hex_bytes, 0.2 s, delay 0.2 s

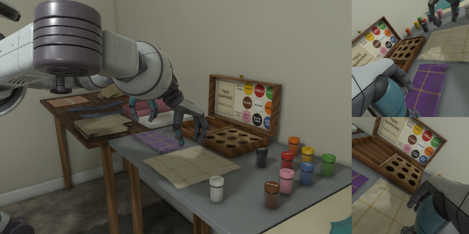R 35 385 1025, -1 100 0, 85 1 53, 46, tips 21 25 153, 30 91 155, 6 92 155. L -163 387 1334, 1 100 0, -99 1 14, 46, tips 21 -25 153, 30 -91 155, 6 -91 155. Base. Camera 497, -1 28 96, 100 4 0

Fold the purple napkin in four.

6F781F82E8008008009CE8008008008008008008008008008147AB7FC7FF7FE9289CB800800800800800800800800800800800800
